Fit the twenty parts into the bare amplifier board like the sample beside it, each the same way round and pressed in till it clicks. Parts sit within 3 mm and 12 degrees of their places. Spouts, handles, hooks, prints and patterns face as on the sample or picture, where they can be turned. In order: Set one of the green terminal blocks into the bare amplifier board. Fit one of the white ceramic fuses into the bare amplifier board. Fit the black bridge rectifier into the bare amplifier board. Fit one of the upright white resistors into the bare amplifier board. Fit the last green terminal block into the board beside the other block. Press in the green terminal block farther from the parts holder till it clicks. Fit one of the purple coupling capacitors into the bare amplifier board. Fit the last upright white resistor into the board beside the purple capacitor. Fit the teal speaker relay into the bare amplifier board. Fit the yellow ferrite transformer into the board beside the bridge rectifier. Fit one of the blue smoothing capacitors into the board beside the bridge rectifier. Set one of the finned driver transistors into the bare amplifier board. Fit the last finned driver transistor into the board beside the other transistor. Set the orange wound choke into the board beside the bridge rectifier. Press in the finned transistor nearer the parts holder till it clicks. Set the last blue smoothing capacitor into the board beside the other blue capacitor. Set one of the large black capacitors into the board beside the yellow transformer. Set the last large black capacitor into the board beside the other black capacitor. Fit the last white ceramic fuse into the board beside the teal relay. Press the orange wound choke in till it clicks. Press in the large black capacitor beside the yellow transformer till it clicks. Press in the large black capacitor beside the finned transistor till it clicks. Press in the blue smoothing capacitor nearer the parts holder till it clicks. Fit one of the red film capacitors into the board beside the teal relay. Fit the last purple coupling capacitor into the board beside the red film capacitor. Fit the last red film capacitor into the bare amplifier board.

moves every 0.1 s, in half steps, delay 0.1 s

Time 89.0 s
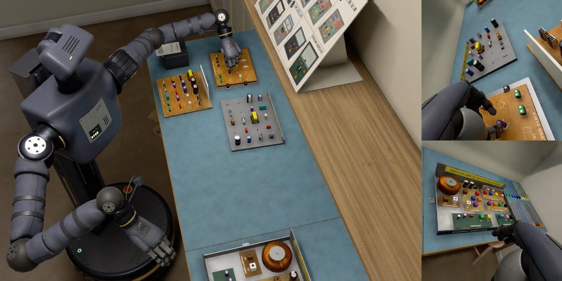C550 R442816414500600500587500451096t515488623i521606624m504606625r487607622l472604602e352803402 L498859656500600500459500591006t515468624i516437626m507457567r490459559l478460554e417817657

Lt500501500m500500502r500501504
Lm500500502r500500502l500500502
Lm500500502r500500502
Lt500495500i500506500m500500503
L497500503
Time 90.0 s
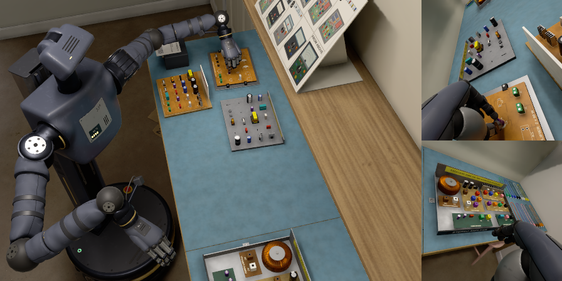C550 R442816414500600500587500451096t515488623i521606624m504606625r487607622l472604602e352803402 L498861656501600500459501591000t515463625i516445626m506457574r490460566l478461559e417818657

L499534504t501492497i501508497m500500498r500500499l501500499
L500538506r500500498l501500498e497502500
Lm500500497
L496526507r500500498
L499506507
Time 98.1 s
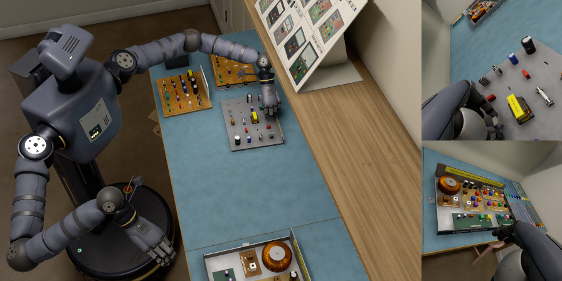C550 R442816414500600500587500451096t515488623i521606624m504606625r487607622l472604602e352803402 L535863586500600498482502598004t515469625i516443626m507456574r490460566l479461560e461803635

Lt502483495i503515494
L500498500t501484495m500500497r500500497l501500497
L500492500m500500497r500500497l501499498
L500484500i502516494m500500497l501499498
L499476502t502485495m500500497r500500497l500500498
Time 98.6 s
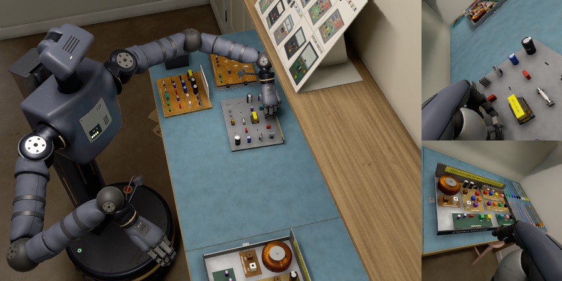C550 R442816414500600500587500451096t515488623i521606624m504606625r487607622l472604602e352803402 L535862586500600499482501598001t515467624i517444626m507456570r490460562l479460556e461803635

L499468502
L497454503500496500500m500500497r500500497l500500498
L496444507500488500500
L491454519500476500500
L488472529500464500500m500500497r500499498l500499498
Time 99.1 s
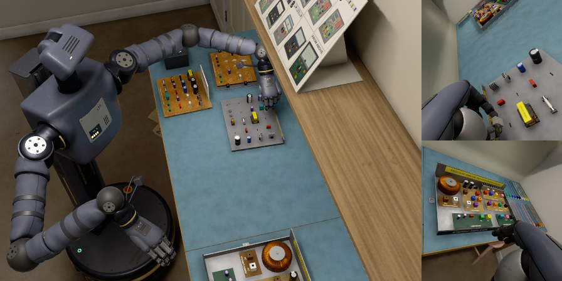C550 R442816414500600500587500451096t515488623i521606624m504606625r487607622l472604602e352803402 L535851587500600499475501597001t515467624i516444626m507456566r490460558l479460553e459800638

L486488541500450500500
L482496548500440500500
L481500550499438502500t503485495m500499499r499499499l500499499
L481500550499436502500
L481500550500436500500
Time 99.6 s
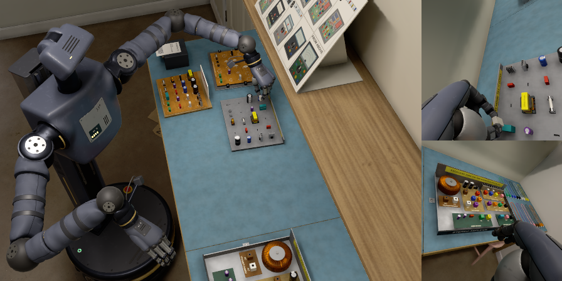C550 R442816414500600500587500451096t515488623i521606624m504606625r487607622l472604602e352803402 L530848600500600499430501572002t515467624i516444626m507455563r490459556l478458551e445790650

L481498550500436500500r500498499
L479500548500436500500
L481500550500436500500e467476514
L481500550500436500500e472482510
L482500551500434500500e481486507
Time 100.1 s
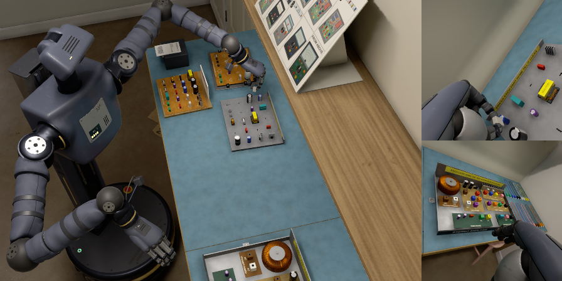C550 R442816414500600500587500451096t515488623i521606624m504606625r487607622l472604602e352803402 L525848614501600500402501519002t515467624i516444626m507455563r490457555l478458551e433780656

L482500551500434500500
L482500551500436500500
L481500550500436500500
L481500550500436500500
L481500550500436503500
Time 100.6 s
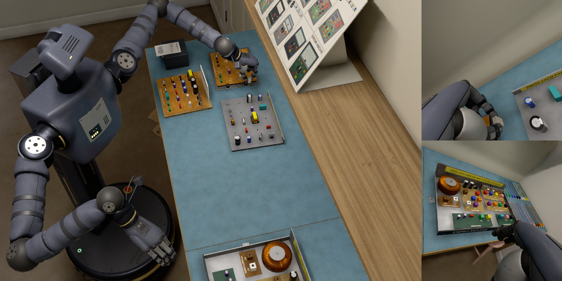C550 R442816414500600500587500451096t515488623i521606624m504606625r487607622l472604602e352802402 L520848628502600500409502458002t515467624i516444626m507455563r490457555l478458551e430777658

L482500548500436503500
L482500548500436500500
L482500551500436500500
L481500550502436501500
L481500550502436501500
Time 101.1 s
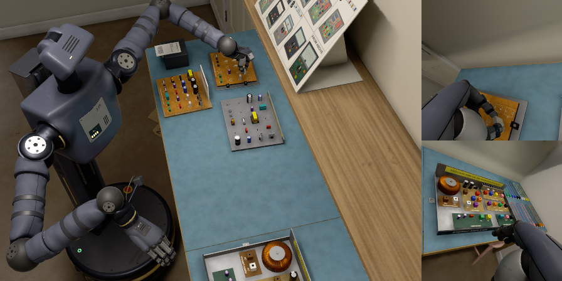C550 R442816414500600500587500451096t515488623i521606624m504606625r487607622l472604602e352802402 L514848642501600501450501413002t515467624i516444626m507455563r490457555l478458551e432779657

L482500548500438500500
L482502548500438500500
L483512544502444501500
L485526535502456501500
L492540525500470500500
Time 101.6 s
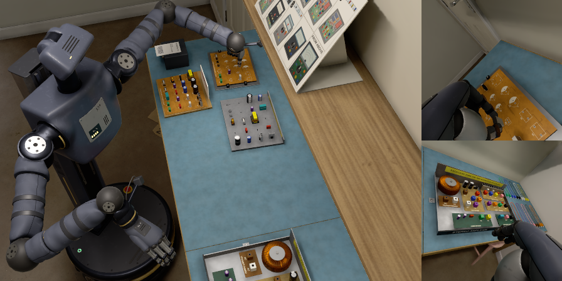C550 R442816414500600500587500451096t515488623i521606624m504606625r487607622l472604602e352802402 L509850654500600501505501400002t515467624i516444626m507455563r490457555l478458551e436782655

L495546514500482500500
L498536506
L500524500
L500510500500500500500
hold
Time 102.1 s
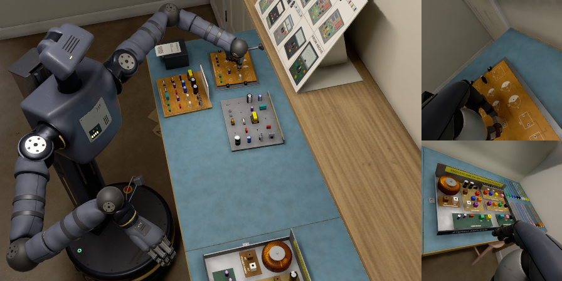C550 R442816414500600500587500451096t515488623i521606624m504606625r487607622l472604602e352802402 L508859657500600501517501401002t515467624i516444626m507455563r490457555l478458551e440785654

hold
L502502501500494500500
L500504503500490500500
L500506503
L500506500
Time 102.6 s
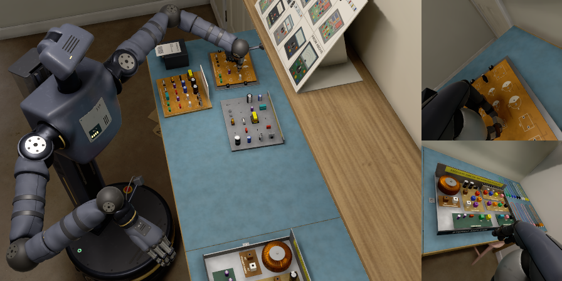C550 R442816414500600500587500451096t515488623i521606624m504606625r487607622l472604602e352802402 L509860658500600501521501402002t515467624i516444626m507455563r490457555l478458551e440786653

L500508500
L500508500
L500508500
L500508500
L500506500
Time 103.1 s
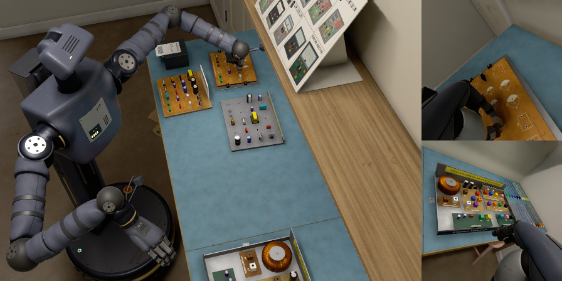C550 R442816414500600500587500451096t515488623i521606624m504606625r487607622l472604602e352802402 L509862658500600501521501402002t515467624i516444626m507455563r490457555l478458551e441787653

hold
hold
L500510500t502482494i503519492
L498516499t503473489i505527487r500500501
L498522499t504472488i506528486
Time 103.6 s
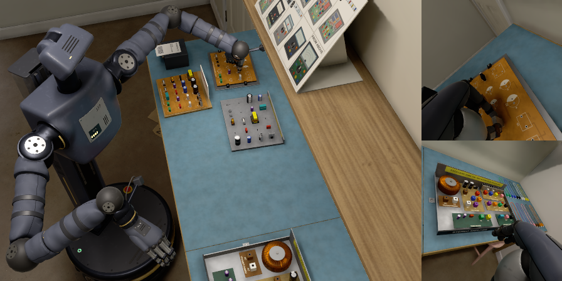C550 R442816414500600500587500451096t515488623i521606624m504606625r487607622l472604602e352802402 L509863658500600501521501402002t515466624i516444626m507455563r490457555l478458551e441787653

L501528498t504472488i506529486
L501530498i506529485
L501532498
hold
hold
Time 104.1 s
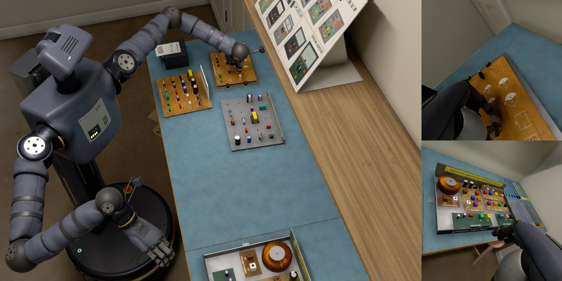C550 R441816414500600500587500451096t515488623i521606624m504606625r487607622l472604602e352802402 L509865658501600502522502402001t514466623i516444626m507455563r490457556l478458551e442788652

hold
L501524498
L501528498
hold
hold
hold
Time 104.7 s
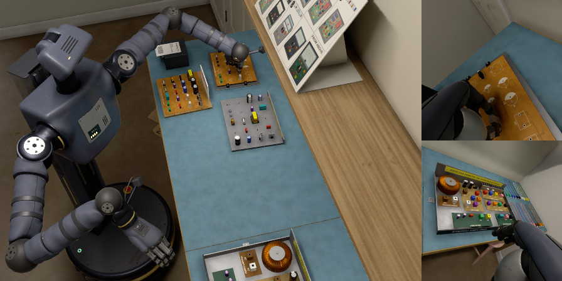C550 R441816414500600500587500451096t515488623i521606624m504606625r487607622l472604602e352802402 L508865658501600502522502402001t514466624i516444625m507455563r490457556l478458551e442788652

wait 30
L501518498
L501510498
L501508498
L501504498499500502500t503479492i504523490r500500499
Lt501493498i501508497r500500499
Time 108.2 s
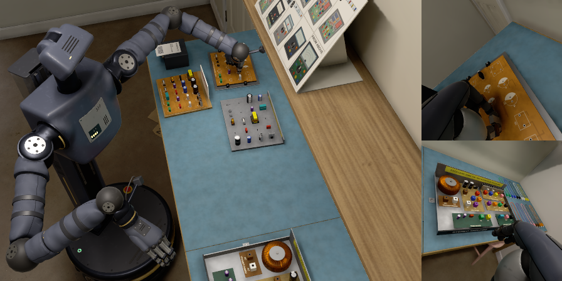C550 R442816414500600500587500451096t515488623i521606624m504606625r487607622l472604602e352802402 L508865658500600501521501402001t514466624i516444626m507455563r490457556l478458551e442788653

Lt500501500i500499500r500500501
Lt500502500i499498500r500500501
Lt500503500i499497500
Lt500504500i499497500
Lt501504500i499493499m500502503r500501502l500502504
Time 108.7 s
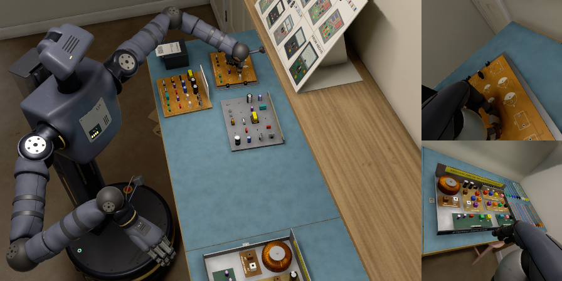C550 R442816414500600500587500451096t515488623i521606624m504606625r487607622l472604602e352802402 L509865658500600501522501402006t514469624i516442626m507455563r490457557l478458551e442788652

Lt501501500i499492499m500501503r500503504l500501503
Li499492499m500501507r500503504l501502506
Lt501499501i500497501r500503504l501501503
Li500501501l500500503
Lm499500502r500500502l500500502
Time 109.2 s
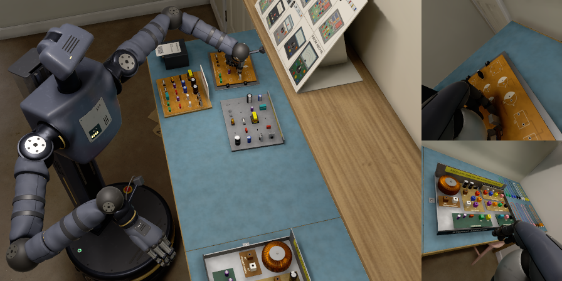C550 R442816414500600500587500451096t515488623i521606624m504606625r487607622l472604602e352802402 L509865658500600501521501402011t515471624i515433625m507457570r490461562l479461556e442788652

L500502500t500497500m499500504r500499504l500501503
Lt501492498i501507498m500500502r500498502l501501501
L500500500t500500499i500501500m500500502r500500502l500500501
L499488502t500502500m500500502r500500501l500500501
L500470500r500500501l500500501
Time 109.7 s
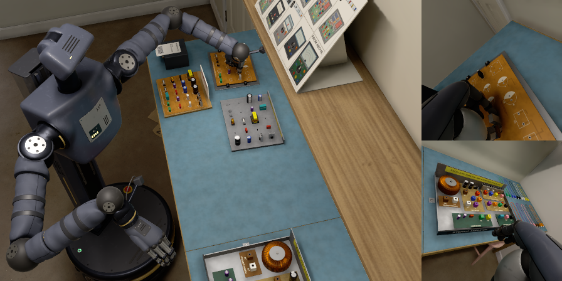C550 R442816414500600500587500451096t515488623i521606624m504606625r487607622l472604602e352802402 L509865657499600501521501402005t515468624i516437625m506457573r490460565l479461559e442788652

L500448500
L501432498
L506436487
L512450471
L522474453
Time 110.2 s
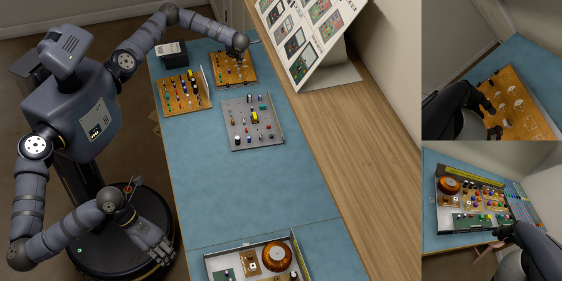C550 R442816414500600500587500451096t515488623i521606624m504606625r487607622l472604602e352802402 L509850655500600501521501402009t515470624i515436626m506457574r490460566l478461560e440785654

L527492441
L521500452
L512500471
L506500487
L501500496
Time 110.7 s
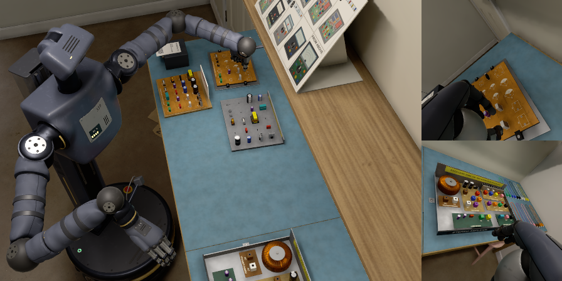C550 R442816414500600500587500451096t515488623i521606624m504606625r487607622l472604602e352802402 L515848644499600501521501402009t515470624i515436626m506457574r490460566l478461560e446791650

hold
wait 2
Lt500505501i500494501m500500504
Lt500517502i501482502m499495522
Lt500528501i503471501m498473543
Lt500535498i506471499m497451545
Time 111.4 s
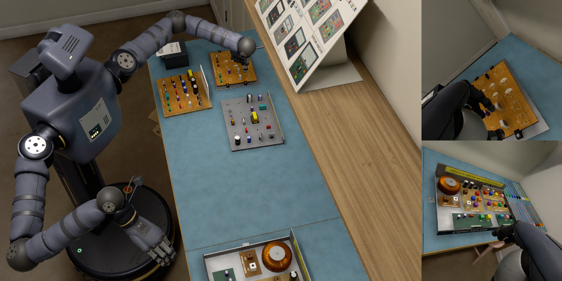C550 R442816414500600500587500451096t515488623i521606624m504606625r487607622l472604602e352802402 L515848644500600501521501402025t515480626i516424627m506456588r490460566l478461560e447791649

Lt500527497i507477497m501447528
Li506486497m502465509
Li503493498m503480500
hold
Lt500497501i500504501m500503499
